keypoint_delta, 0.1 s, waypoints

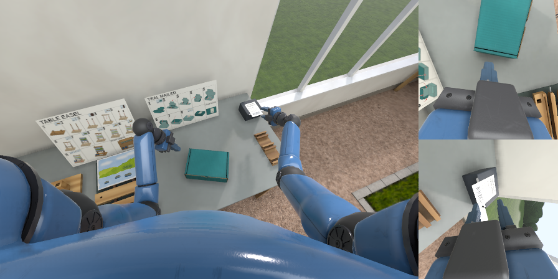R 328 742 622, -29 57 77, -20 -82 54, 40. L -161 711 361, 43 90 4, -9 9 -99, 0. Base. Camera 887, 0 86 50, 100 0 0

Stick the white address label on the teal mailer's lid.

R500514501500500499500500499 L501513501498500500498500500
